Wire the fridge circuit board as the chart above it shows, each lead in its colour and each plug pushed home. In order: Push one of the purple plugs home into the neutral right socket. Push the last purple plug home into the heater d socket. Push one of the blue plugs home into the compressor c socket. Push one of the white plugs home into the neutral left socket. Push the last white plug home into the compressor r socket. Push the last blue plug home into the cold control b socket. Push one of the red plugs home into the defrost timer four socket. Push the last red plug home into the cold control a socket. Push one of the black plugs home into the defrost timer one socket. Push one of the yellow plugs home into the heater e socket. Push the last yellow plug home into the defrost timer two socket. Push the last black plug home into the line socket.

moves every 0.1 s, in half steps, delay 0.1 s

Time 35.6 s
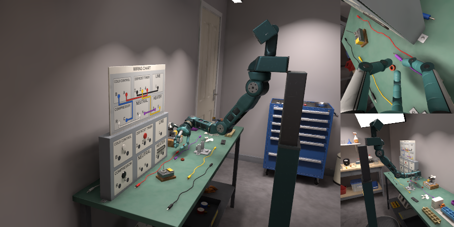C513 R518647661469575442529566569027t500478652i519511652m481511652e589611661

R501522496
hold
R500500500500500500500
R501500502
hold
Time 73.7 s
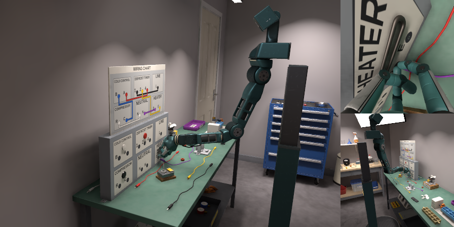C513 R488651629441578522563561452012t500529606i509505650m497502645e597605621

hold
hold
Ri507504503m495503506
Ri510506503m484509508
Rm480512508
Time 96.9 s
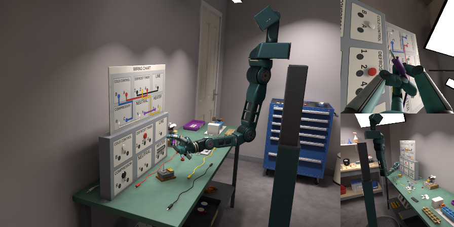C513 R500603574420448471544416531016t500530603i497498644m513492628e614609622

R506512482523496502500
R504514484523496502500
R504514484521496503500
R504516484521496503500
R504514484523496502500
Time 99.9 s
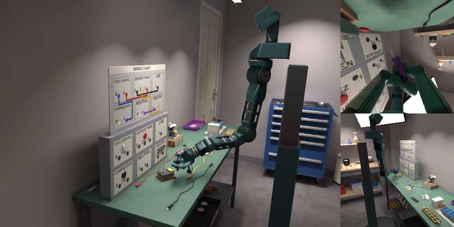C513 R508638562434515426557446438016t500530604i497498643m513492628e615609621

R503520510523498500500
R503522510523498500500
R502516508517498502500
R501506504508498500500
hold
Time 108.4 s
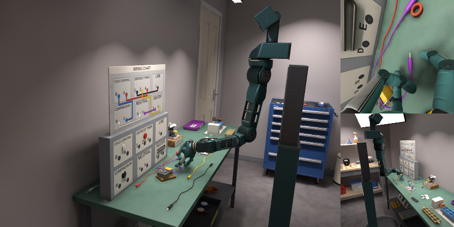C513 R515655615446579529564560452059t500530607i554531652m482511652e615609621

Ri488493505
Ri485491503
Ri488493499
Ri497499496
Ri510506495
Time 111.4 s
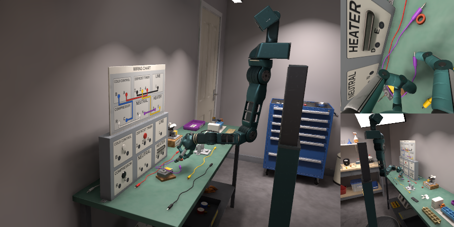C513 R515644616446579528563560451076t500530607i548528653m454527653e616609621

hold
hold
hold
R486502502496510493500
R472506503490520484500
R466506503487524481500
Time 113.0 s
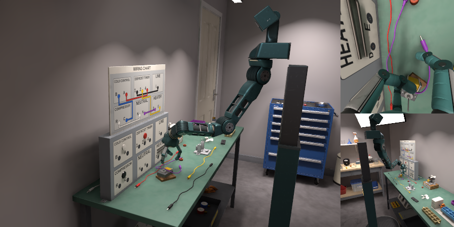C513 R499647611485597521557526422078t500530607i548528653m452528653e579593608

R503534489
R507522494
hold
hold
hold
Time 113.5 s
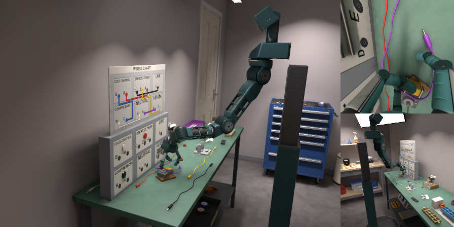C513 R499653609484597521557526422078t500530607i548528653m452528653e579593608

R504500499
R510500497499498498500
R512500497
R512500497
R512500497
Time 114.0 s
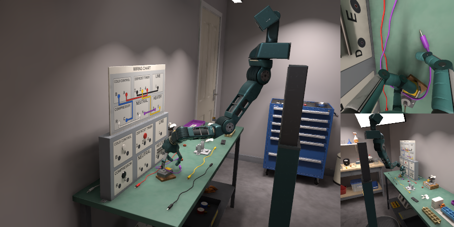C513 R501653609485597521558526422077t500530607i548528653m452528653e580594608

R512500497
R512500497m500500499
R512500499
R514500498
R512500499
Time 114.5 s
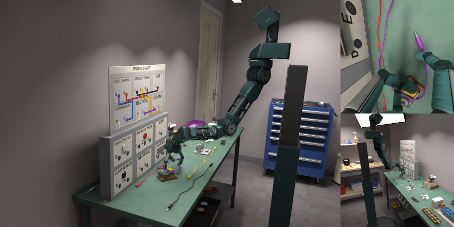C513 R504653608485597521557526422077t500530607i548528653m452528652e583596608

R508500498m499501500
hold
R500500500m499501501
hold
Rm498501502
R496496501
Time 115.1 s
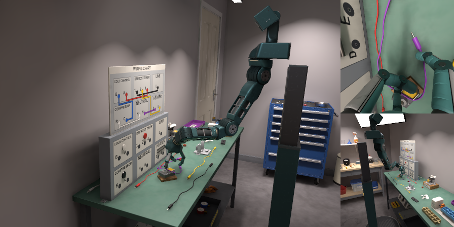C513 R505653608485597521557525422078t500530607i548528653m451528653e584597608

R493488504m499500501
R495468514m501500500
R501450520m502499499
R511438526
R516434531
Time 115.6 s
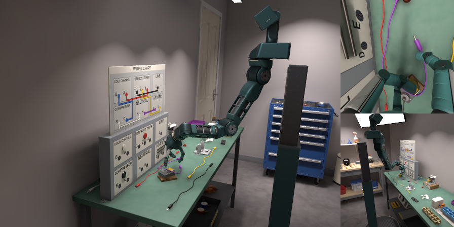C513 R504645611485597521558525422078t500530607i548528653m451528653e585598610

R522446529
R521462525
R515480517
hold
hold
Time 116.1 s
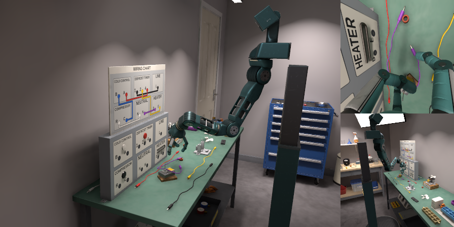C513 R509634617485597520558525422077t500530607i548528653m452528653e588600613

hold
hold
Ri491495500m510494500
Ri482490501m518490501
Ri482490501m518490501
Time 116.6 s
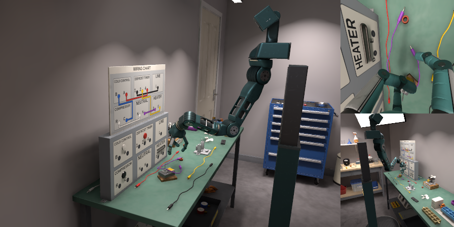C513 R509634617485597521558525422066t500530607i541524653m459524653e588600613

Ri483490500m517490500
Ri484491499m516491499
hold
Ri493496499m507496499
hold
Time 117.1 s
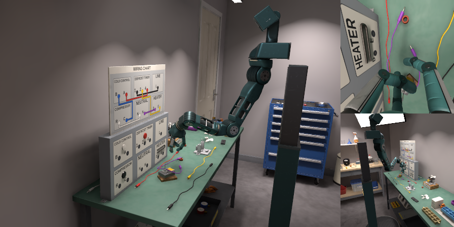C513 R509634617485597521558525422034t500530607i520511653m480511653e588600613

hold
R510510491501512504500
R520520480504526507500
R532532471511536510500
R536538464518542512500
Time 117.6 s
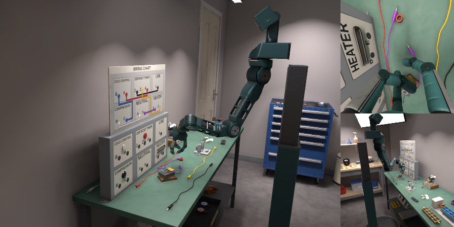C513 R512637615484596525546529416033t500530607i519511653m481511653e589600611

R536540464528538511500
R532538467534530510500
R525536477531520506500
R517534485523510502500
R509532494513504501500
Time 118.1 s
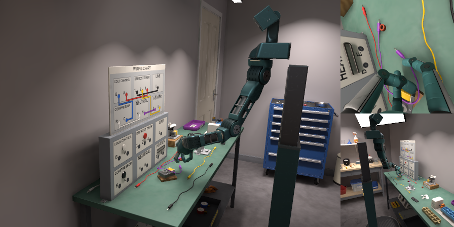C513 R521648607486583554519556419033t500530607i519511653m481511653e585594598

R504528499504502499500
R502518501
hold
R500500500500500500500
hold
hold
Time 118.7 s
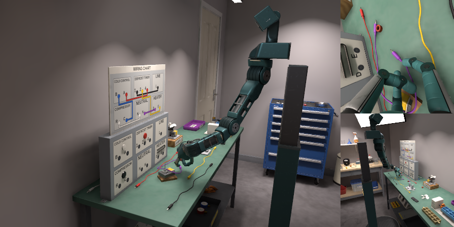C513 R521651607487582556518557420033t500530607i519511653m481511653e583592596

hold
R498508515
R495516528
R493520535500498500500
R494522531
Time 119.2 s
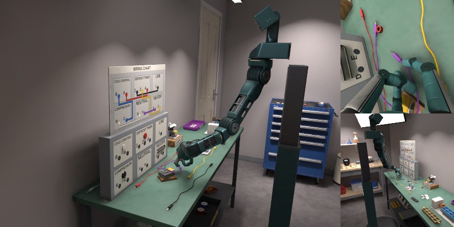C513 R521653610487582556518557420033t500530607i519511653m481511653e583593598

R496524524
R498524515
R497520505
R501516502
R500510500
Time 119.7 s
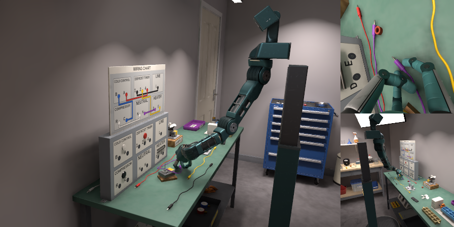C513 R519659615486582556519558421032t500530607i518511652m482511652e581592599

hold
Ri502501502m497502502
Ri504502503m496502502
Ri492495502m507496502
Ri478488487m522488487
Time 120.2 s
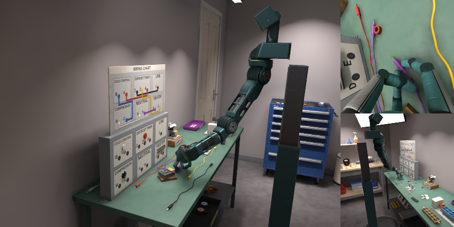C513 R520659615486582556519558420030t500530607i517510652m483510652e580591599

Rm521488486
Ri485493489m514493489
Ri487494491m513494491
Ri487494492m513494492
Ri487494492m513494492
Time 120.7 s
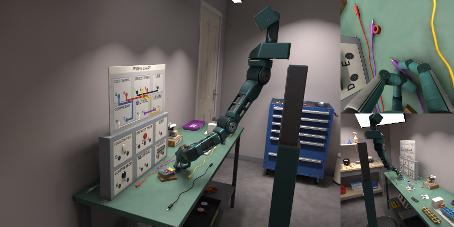C513 R520660615486582556519557420020t500530607i510506650m488507650e580592599

Rt500500499i487494492m513494492
Ri488494492m513494492
Ri488494492m513494492
hold
hold
hold
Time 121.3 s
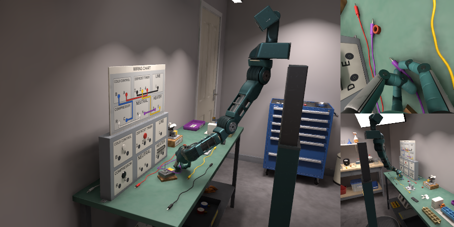C513 R520660615486582556519557420020t500530606i511506649m488507649e580592599

R500498500
R500496500
R500494500
R500490500
R500478500
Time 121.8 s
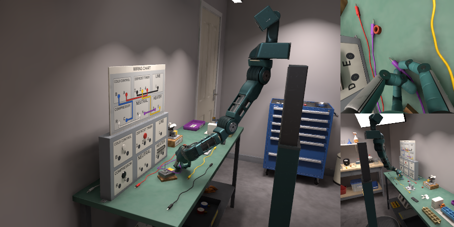C513 R520659615487582556519557420020t500530606i511506649m488507649e581592599

R500464500
R500448500
R501440502
R501444502
R501456502
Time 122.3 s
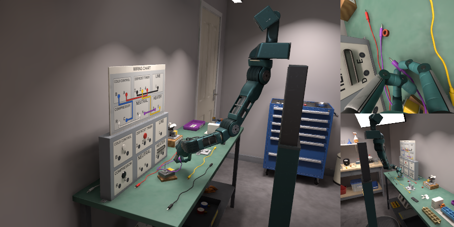C513 R520647615486582555519557420020t500530606i511506649m488507649e586597603

R500476500
hold
R500500500500500500500
hold
R500500500
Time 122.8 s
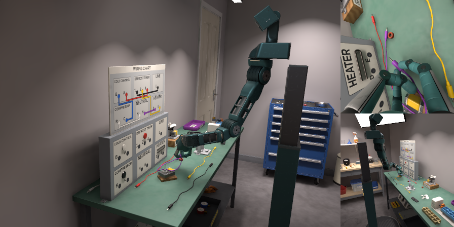C513 R520643615487582556519557420020t500530606i511506649m488507649e587597603

R500498500
R498486499504500501500
R498472499509500502500
R495448497513500503500
R493428496518500504500
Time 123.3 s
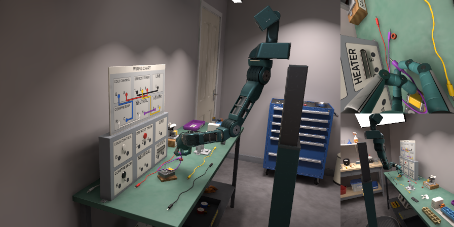C513 R519637615486579560519562424020t500530606i511506649m488507649e586596602

R490408494524500506500
R489394497528502505500
R487386497528502505500
R487384497529502507500
R487388499526502505500
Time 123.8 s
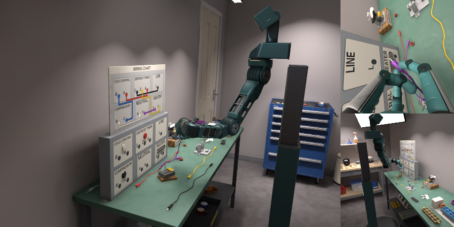C513 R516608614483561577514579441020t500530606i511506649m488507649e583592597

R488390503524502504500
R491392515522506505500
R495394528520510505500
R498394546518514504500
R504392561517518502500
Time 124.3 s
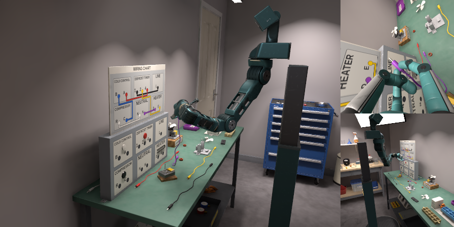C513 R514578620487545588508589456020t500530606i511506649m488507649e576587595

R507388575516522500500
R511390580516526500500
R512394577515526500500
R511400572513524501500
R510406561512522499500
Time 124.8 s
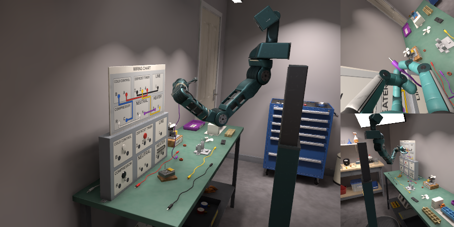C513 R517551639506534594500594466020t500530606i511506649m488507649e568581600

R510410551512520499500
R509414541510518499500
R507416535508516500500
R505424534508516498500
R506436531508514498500
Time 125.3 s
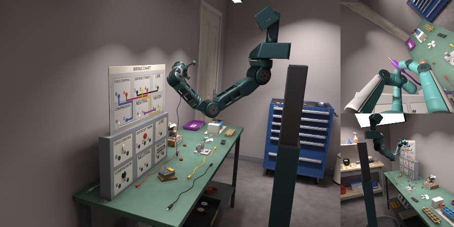C513 R520527651523526594495597474020t500530606i511506649m488507649e557571606

R510458530504512499500
R516478529502512499500
R526488526502514499500
R535492524500514500500
R546494519500512500500
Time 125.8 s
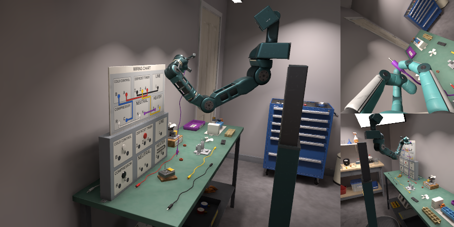C513 R525518659535523591493597478020t500530606i510506649m488507649e552565612

R556494516500514500500
R561496513500514500500
R563496512500512500500
R560496509502510499500
R555498506502510499500
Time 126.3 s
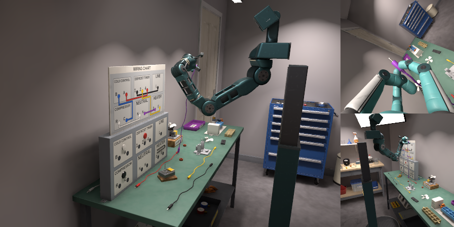C513 R541517663545523586490597479020t500530606i510506649m488507649e555570615

R545498505500508500500
R534500503500506500500
R521504501500504500500
R510512499
R504530499496498501500
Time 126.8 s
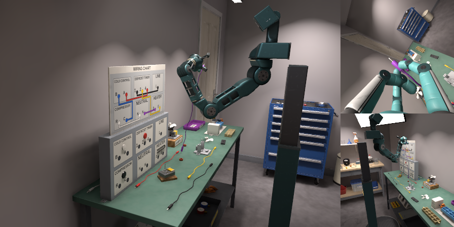C513 R551518663550523584489597479020t500530606i510506649m488507649e558575617

R499552498493496504500
R498566494493494504500
R497572490491492505500
R495578483489484507500
R492582471488474507500
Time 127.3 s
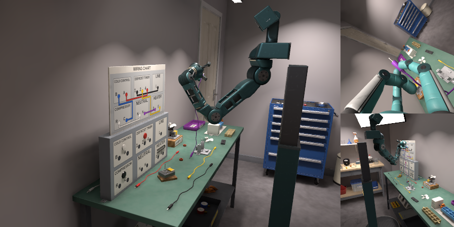C513 R550536661542531585487595471020t500530606i510506649m488507649e566584615

R488590454485462506500
R485594442483452505500
R482590439482450503500
R483580443482452503500
R486562456486462502500
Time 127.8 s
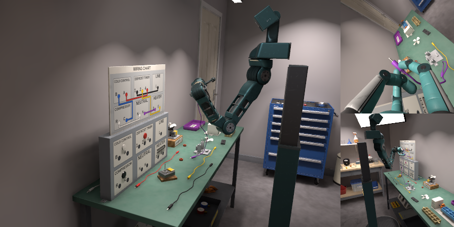C513 R545558648507544590498590456020t500530606i510506649m488507649e581595608

R490542472490474501500
R493522488496488499500
R497506497498496501500
hold
hold
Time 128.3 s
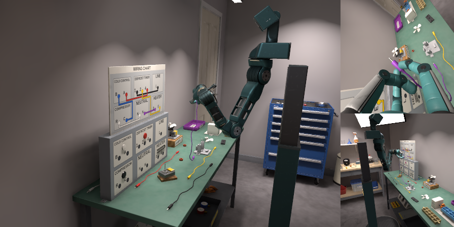C513 R543566643492549587505587451020t500530606i510506649m488507649e590599607

hold
R484518488504486493500
R466540474509472487500
R452560459512460484500
R443574449510452483500
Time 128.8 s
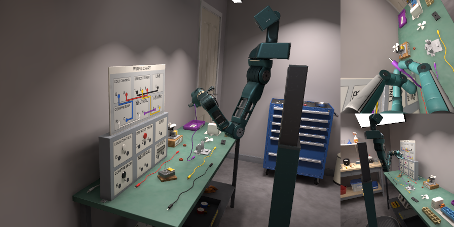C513 R537571639483546587517589457020t500530606i510506649m488507649e593601607

R438580446506450484500
R436580447502452485500
R436582445496456486500
R438584444493460488500
R438582444488464487500
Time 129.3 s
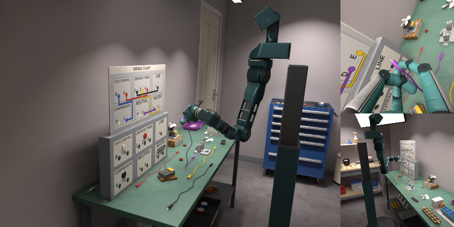C513 R518596623452549573547585474020t500530606i510506649m488507649e604606611

R438582444484466488500
R438580444480470489500
R436582447478472487500
R434580447476476486500
R436580445474478486500
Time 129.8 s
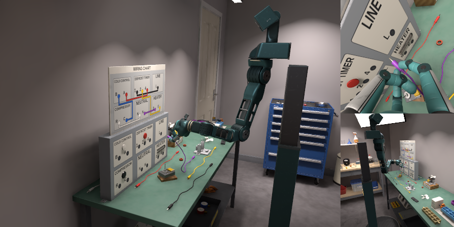C513 R501619607443566549563573475020t500530606i510506649m488507649e600604610

R434582445471482485500
R437582449471484483500
R441580456473488484500
R449578466477492485500
R466562482485496491500
